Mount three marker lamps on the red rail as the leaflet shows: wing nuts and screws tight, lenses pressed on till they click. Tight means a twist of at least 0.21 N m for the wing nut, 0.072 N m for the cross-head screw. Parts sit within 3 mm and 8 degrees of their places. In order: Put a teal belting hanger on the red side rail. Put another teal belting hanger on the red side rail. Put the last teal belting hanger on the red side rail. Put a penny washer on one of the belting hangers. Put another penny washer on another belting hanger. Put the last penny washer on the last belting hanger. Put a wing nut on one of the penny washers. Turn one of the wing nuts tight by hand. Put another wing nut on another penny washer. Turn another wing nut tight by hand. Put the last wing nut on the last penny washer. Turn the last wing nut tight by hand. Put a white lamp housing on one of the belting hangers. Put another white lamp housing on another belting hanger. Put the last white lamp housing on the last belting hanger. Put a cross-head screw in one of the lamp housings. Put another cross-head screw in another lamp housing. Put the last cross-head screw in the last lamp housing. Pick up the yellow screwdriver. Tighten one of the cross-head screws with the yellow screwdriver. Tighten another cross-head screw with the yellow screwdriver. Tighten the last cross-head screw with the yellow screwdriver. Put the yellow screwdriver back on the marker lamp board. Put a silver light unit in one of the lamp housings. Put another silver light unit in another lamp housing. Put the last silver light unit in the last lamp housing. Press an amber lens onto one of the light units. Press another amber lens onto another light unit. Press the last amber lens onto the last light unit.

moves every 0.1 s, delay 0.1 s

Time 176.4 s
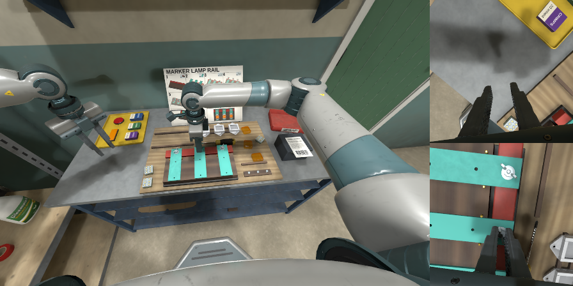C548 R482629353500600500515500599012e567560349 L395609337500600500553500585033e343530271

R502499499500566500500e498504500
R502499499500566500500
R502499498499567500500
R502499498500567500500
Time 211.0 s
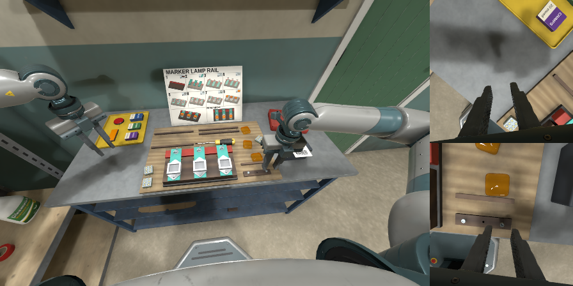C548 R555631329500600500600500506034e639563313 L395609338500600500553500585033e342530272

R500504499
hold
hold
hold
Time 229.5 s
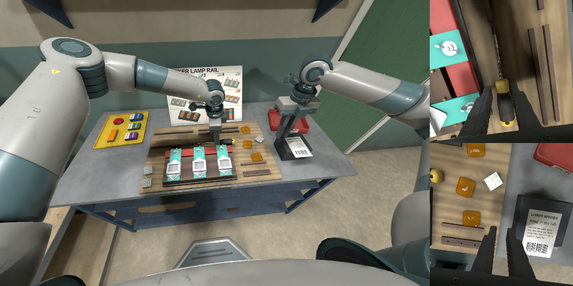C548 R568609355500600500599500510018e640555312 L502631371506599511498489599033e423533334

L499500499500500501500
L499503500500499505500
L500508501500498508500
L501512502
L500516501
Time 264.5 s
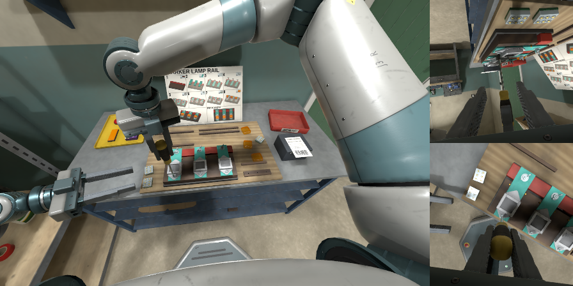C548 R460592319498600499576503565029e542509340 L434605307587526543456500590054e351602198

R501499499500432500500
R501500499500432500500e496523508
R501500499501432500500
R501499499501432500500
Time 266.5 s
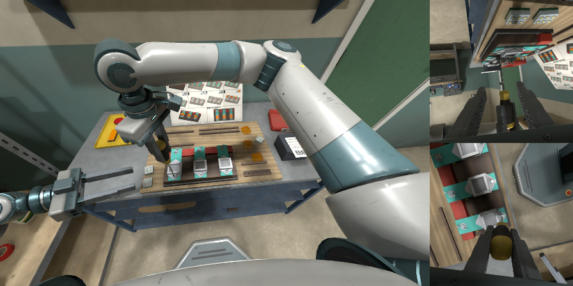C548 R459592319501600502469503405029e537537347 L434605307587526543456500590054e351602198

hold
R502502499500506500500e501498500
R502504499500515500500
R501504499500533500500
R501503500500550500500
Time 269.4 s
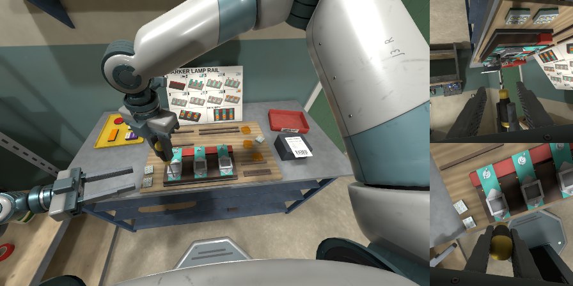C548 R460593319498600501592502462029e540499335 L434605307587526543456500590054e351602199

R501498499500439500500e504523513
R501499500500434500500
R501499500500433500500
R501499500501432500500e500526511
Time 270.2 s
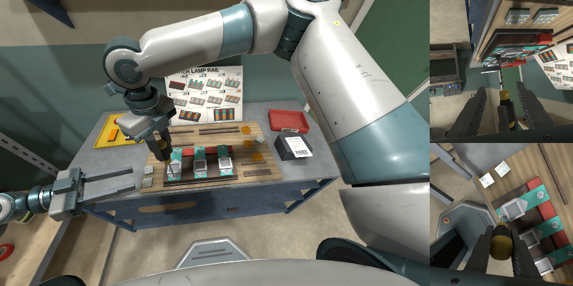C548 R460592320498600498542502591029e542516343 L434605307587526543456500590054e351602198

R500499499500431500500
R501500499501432500500e492519504
R501499499501432500500
R501499499500432500500
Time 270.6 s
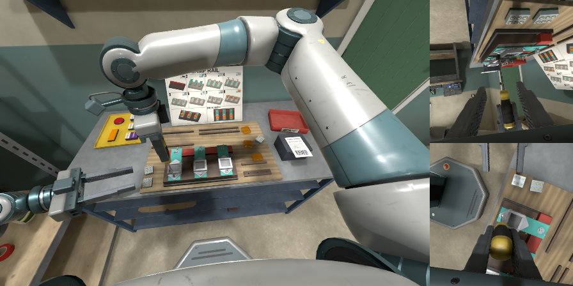C548 R459593320501600498448503585029e540525346 L434605307587526543456500590054e351602198

R501499498500432500500e493514502
R501499499500432500500
R501499498501432500500
R501499498500432500500
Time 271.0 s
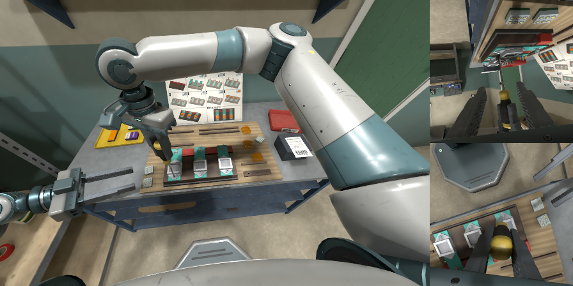C548 R459593319503600499401503515029e538530346 L434605307587526543456500590054e351602198

R501499498500432500500e497513502
R501499499500432500500
R501499499500432501500
R502500499500434500500
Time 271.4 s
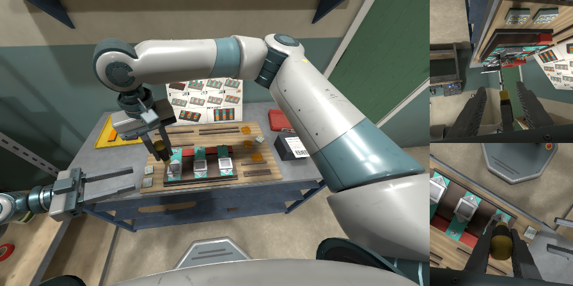C548 R459593319502600501424503434029e537535347 L434605307587526543456500590054e351602198

R501502500500457500500
R501504499500488500500
R501504499500505500500
hold
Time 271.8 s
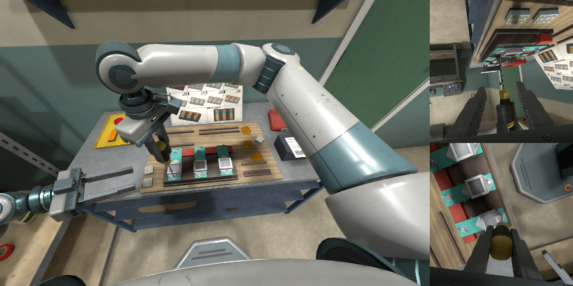C548 R459593319501600502462502408029e537538348 L434605307587526543456500590054e351602198

hold
hold
R501502499500524500500e499495499
R501502499500547500500
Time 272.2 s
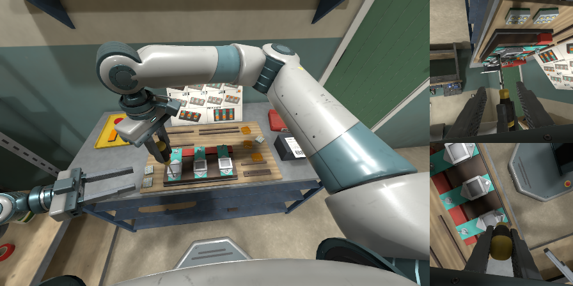C548 R459594319501600502456502410029e537538348 L434605307587526543456500590054e351602199

R501502499500562500500
R501502500500565500500
R501502500500566500500e501488498
R501502500500567500500
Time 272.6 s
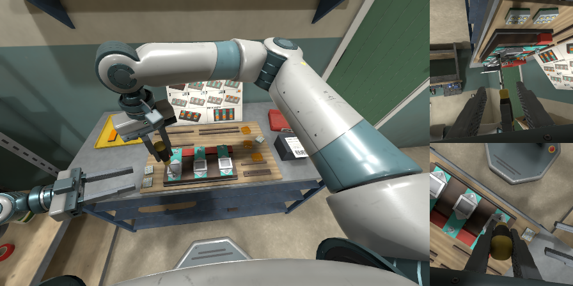C548 R459593319502600500407502464029e538534347 L434605307587526543456500590054e351602199

R501502500500567500500
R501502500500566499500
R501502500500566500500e504486498
R502502499500566500500
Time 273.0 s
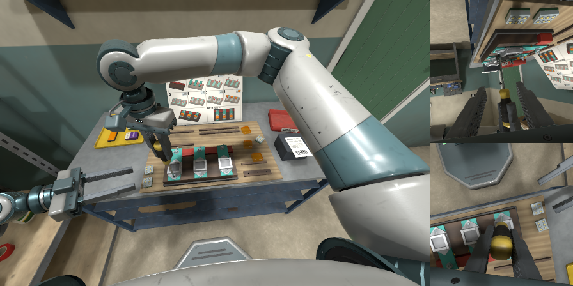C548 R459593320502600498411502545029e539529347 L434605307587526543456500590054e350602199

R502502499500567500500
R502502499500566500500
R502502499500566499500e503483496
R502502499499566500500
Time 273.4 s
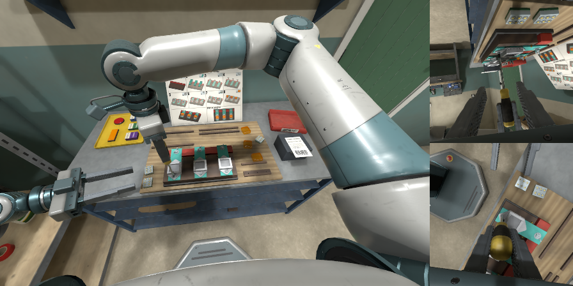C548 R459594320500600498464502593029e541525346 L434605307587526543456500590054e351602199

R502502499499567500500
R502502499499564500500e502481494
R501502499500551500500
R501502498500536500500
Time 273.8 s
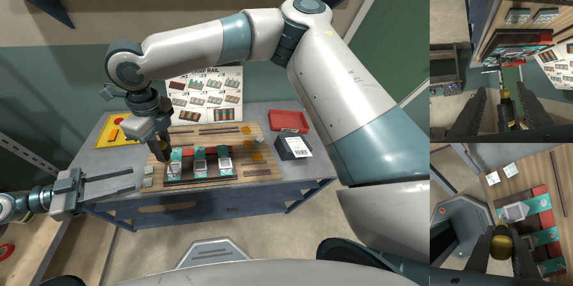C548 R459593320498600498551503586029e542516343 L434605307587526543456500590054e350602199

R501502498500527500500
R501502499499523500500
R501502499499522500500
R501502499499525500500
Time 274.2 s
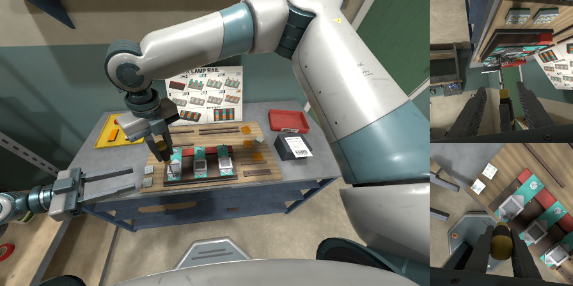C548 R460593320497600499575502566029e542513343 L434605307587526543456500590054e350602199

R501502498499538500500
R501502498500549500500
R501502498500546500500e496483492
R501499499500488500500
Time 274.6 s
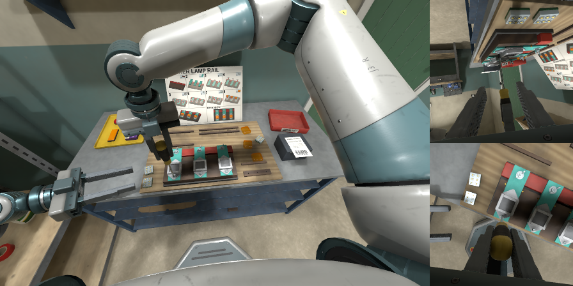C548 R460593320497600500598502519029e542508340 L434605307587526543456500590054e350602199

hold
hold
hold
R501499499
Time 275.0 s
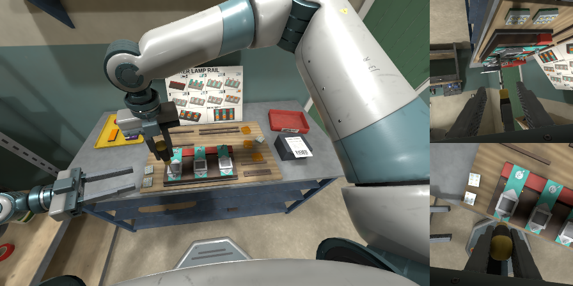C548 R460593320498600499593503537029e542511341 L434605307587526543456500590054e351602198

hold
R501500499500508500500
R501501499500524500500
R501502498500539501500
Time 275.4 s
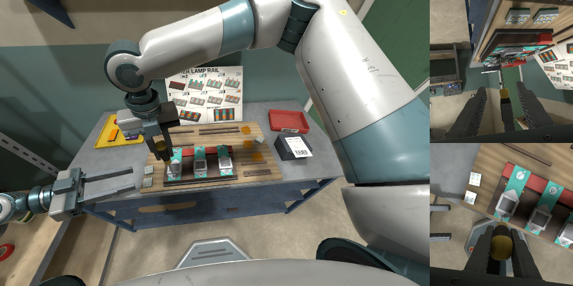C548 R460593320498600500595502531029e542509341 L434605307587526543456500590054e351602198

R501502498500547501500
R501502498500541501500e496485492
R501501499
R501499499500507500500
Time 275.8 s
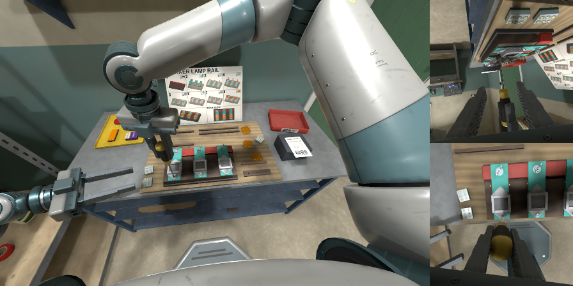C548 R460594319498600501598503481029e541504338 L434605307587526543456500590054e350602199

R501496499500499500500
R501488499500496500500
R502475499499495499500
R505470499499486498500
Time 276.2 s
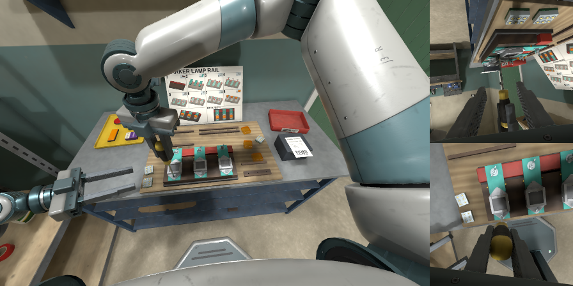C548 R460591319498600501598502481029e542503337 L434605307587526543456500590054e351602198

R510477500500468498500
R514488500500451499500
R514495501500443499500e511519511
R512497501500440499500e508520510
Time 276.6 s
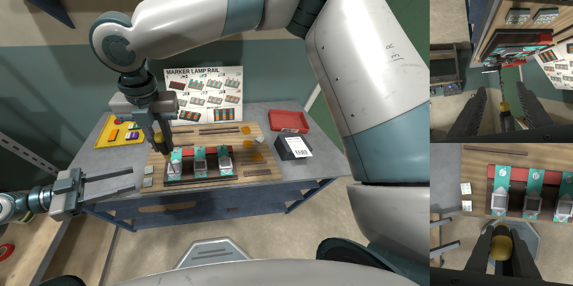C548 R463584320499600500597501524029e546506340 L434605307587526543456500590054e351602199

R510497500501440500500e506520509
R510497499501440500500e507521510
R511498500501440500500e507521509
R513499500500440500500e508522509
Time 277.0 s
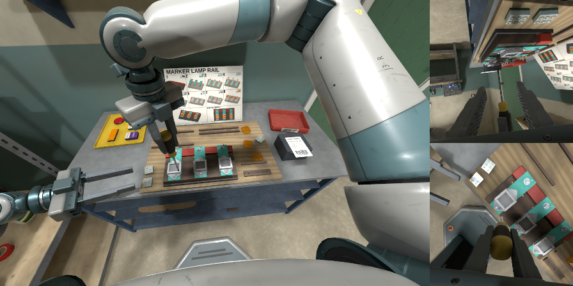C548 R466583320499600500561500579029e548511342 L434605307587526543456500590054e351602198

R513500500500440499500e507521508
R513499500500440499500e507519507
R512499500501440500500
R512499500501440500500
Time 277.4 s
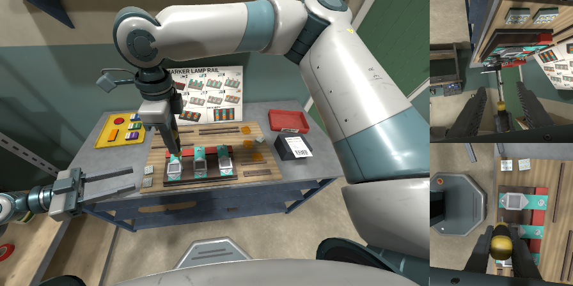C548 R470583320500600500489500599029e551519345 L434605307587526543456500590054e350602198

R513500500500440500500
R513499501500439500500
R512499501500439500500
R512499500501440500500e506517504
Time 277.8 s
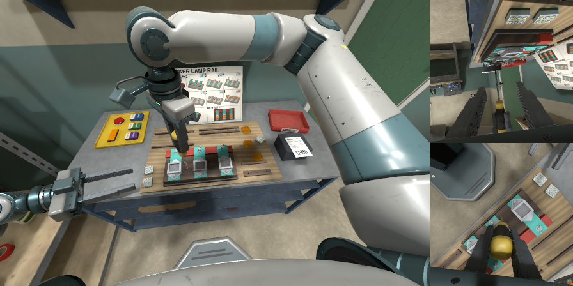C548 R474583321500600500423500564029e555527348 L434605307587526543456500590054e351602198

R512499500501440500500e506514503
R513500500501440500500e510501500
R512500500500440500500e510500500
R512500500500440500500e509506501
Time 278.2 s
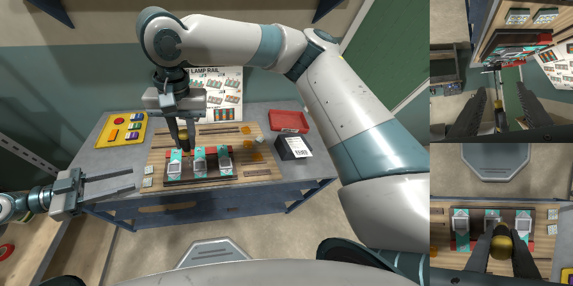C548 R479583321500600500401500483029e559531349 L434605307587526543456500590054e351602198

R511501500500440500500e509501500
R510502500501441500500e508501500
R509503500501443500500e509493498
R508508500501453499500e508496499
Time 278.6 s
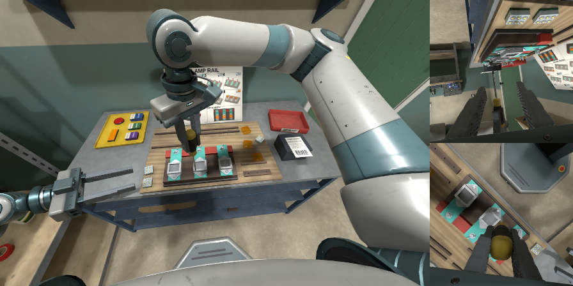C548 R482584321500600500433500426029e561531349 L434605307587526543456500590054e351602198

R508517500502472499500e506502500
R507520500502489499500
R505514500
hold
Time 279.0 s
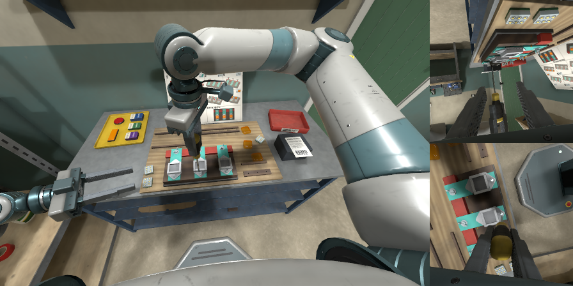C548 R485589322501600502470502405029e564532349 L434605307587526543456500590054e351602198

hold
hold
hold
R501500499
R501501499
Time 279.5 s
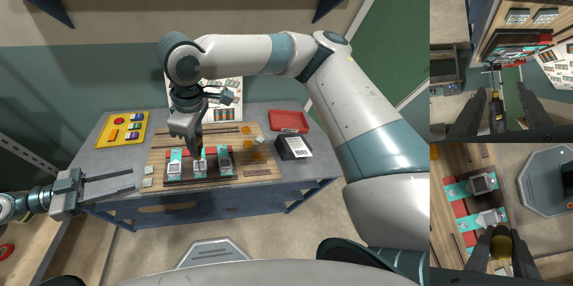C548 R485591322501600502470503405029e564533349 L434605307587526543456500590054e351602198

R501503499
R501504499500501500500
R501505499500508500500
R500504499500518500500
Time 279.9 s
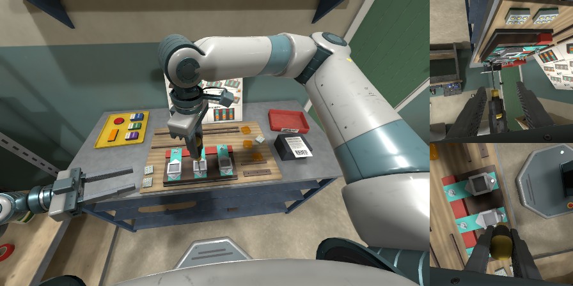C548 R485592322501600502469502405029e564534349 L434605307587526543456500590054e350602198

R500503500501536500500
R500503500501553500500
R500503500501563501500e500486497
R501503500501567501500
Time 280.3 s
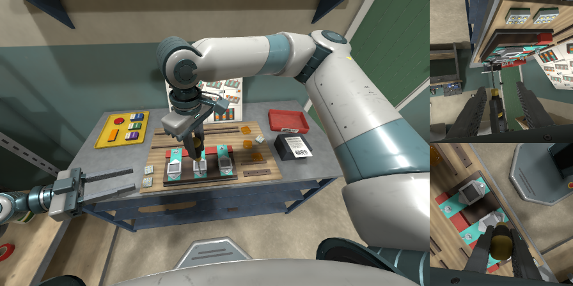C548 R485592322502600501428503431029e563530349 L434605307587526543456500590054e350602199

R501503501500568501500
R501503501500568500500
R501503501500568500500e503485496
R501503500500568500500
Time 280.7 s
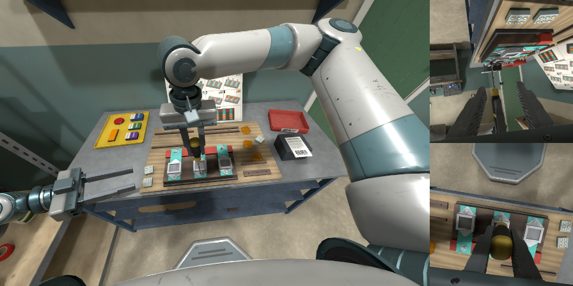C548 R485593322502600499400502499029e564526348 L434605307587526543456500590054e350602199

R502502500501567500500
R502502500501567500500e504483495
R502502500500568500500
R502502500500568500500e503480493
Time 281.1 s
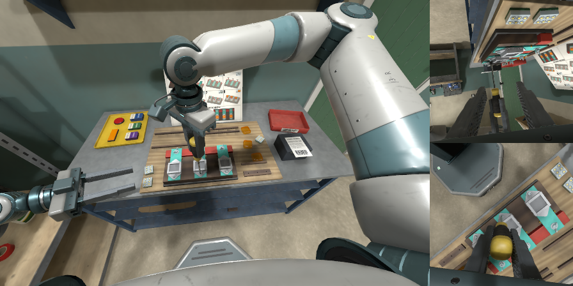C548 R485593323501600498442502581029e566518345 L434605307587526543456500590054e350602199

R502502499500568500500
R502502499500567500500
R502502499500567500500e501480492
R502502499500568500500
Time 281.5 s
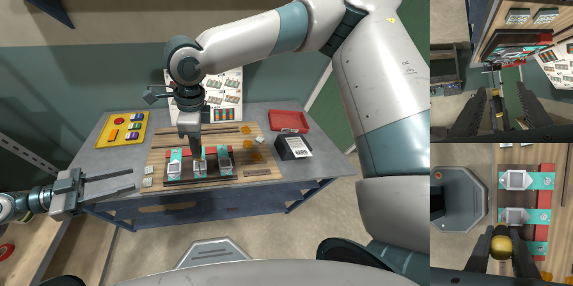C548 R485593323499600498513502599029e568513343 L434605307587526543456500590054e350602199

R502502499500568500500e499477490
R501502498500568501500
R501502498500568501500e496474487
R501502498500568501500
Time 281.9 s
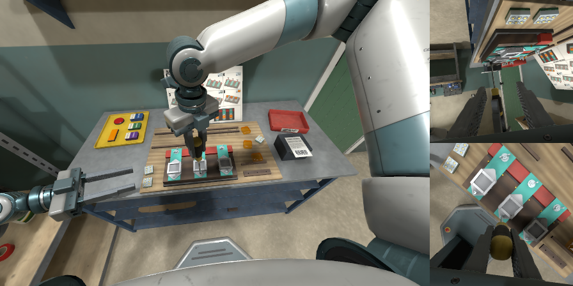C548 R485593323498600499589502546029e567502338 L434605307587526543456500590054e350602199

R501502498500567501500e492473485
R500502499500563501500
R500498499500540501500
R500495499500511501500
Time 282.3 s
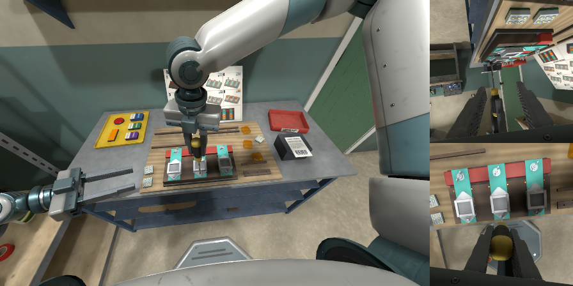C548 R485593322498600501597502475029e565494334 L434605307587526543456500590054e350602199

R501494500500476501500
R501495500500451501500e509519511
R502498500500437500500e507525515
R501499500501433500500
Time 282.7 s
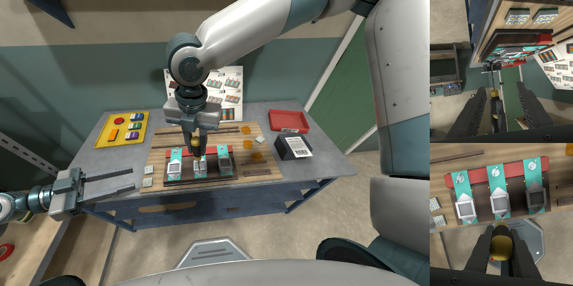C548 R485591322497600500600503500029e567498336 L434605307587526543456500590054e350602199

R500500500501432500500
R500500500500432500500e501527513
R500499499500432499500
R501499499500432500500
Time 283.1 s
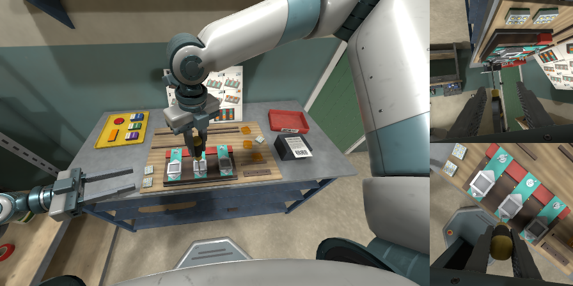C548 R485592323497600499573503568029e568506340 L434605307587526543456500590054e351602198

R500499499501432500500e497524510
R500500499501432500500
R500499499501432500500e494521508
R500500498500432500500
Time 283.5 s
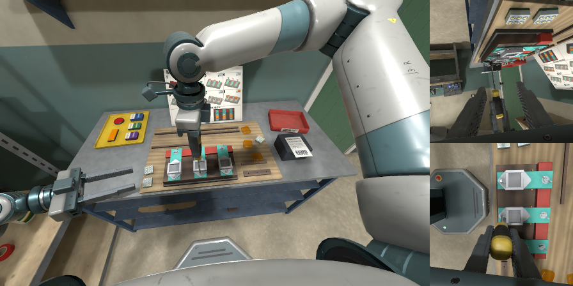C548 R485591323499600498495502600029e567515344 L434605307587526543456500590054e350602198

R501499499500432500500e494518506
R501500498500432500500
R501499498501432500500
R501500498501431500500e494518505
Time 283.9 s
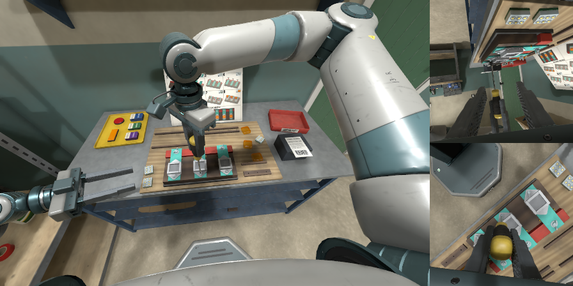C548 R485591322502600498421503561029e566522346 L434605307587526543456500590054e350602198

R501499498501431500500
R501499498500432500500
R501499498500432500500e497517504
R502499499500432500500
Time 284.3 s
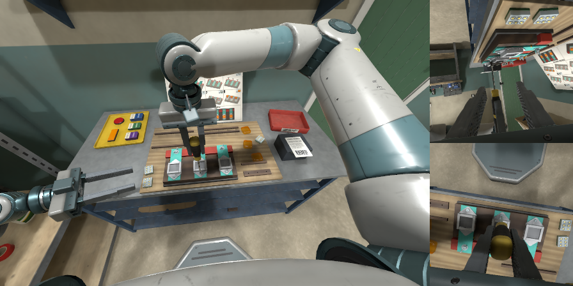C548 R485591322502600501405502468029e564530348 L434605307587526543456500590054e350602198

R502499499500432500500
R502500499500436500500
R501502499500458500500
R501504498501483500500
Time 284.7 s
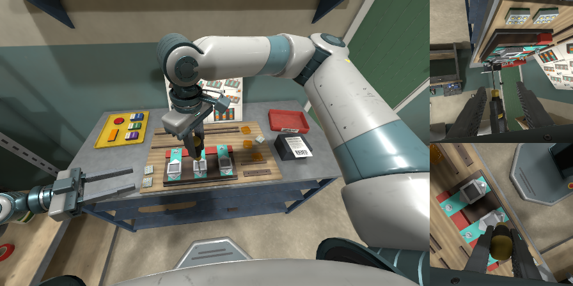C548 R485591322501600502453502412029e563535349 L434605307587526543456500590054e350602198

R501504499501503500500e499500500
R501504499501511500500e501497500
R501503500500510500500
hold
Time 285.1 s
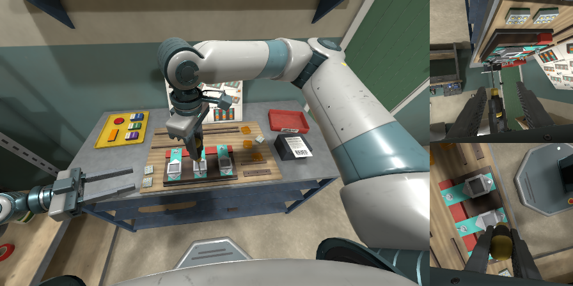C548 R485593322502600502459502409029e563535350 L434605307587526543456500590054e351602199

hold
hold
R501502499501524500500
R500502499501548500500
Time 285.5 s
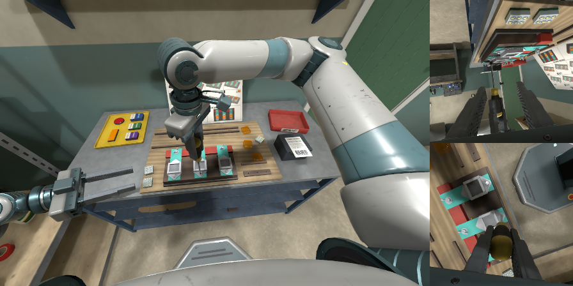C548 R485593322502600502456502410029e563535349 L434605307587526543456500590054e350602199

R500502499501564500500
R500502500501567500500e503486498
R501502500500568501500
R501502500500568501500
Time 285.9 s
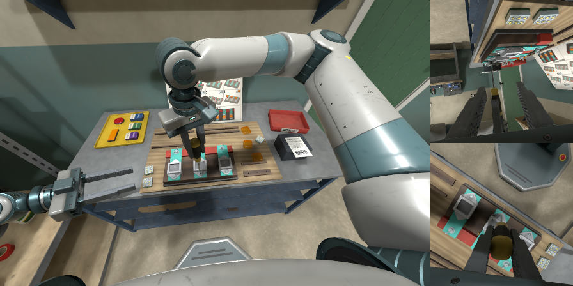C548 R485593322503600500406503467029e563530348 L434605307587526543456500590054e350602199

R501502500500568500500e502484496
R501502500500568500500
R501502501500568500500
R501502500500568500500
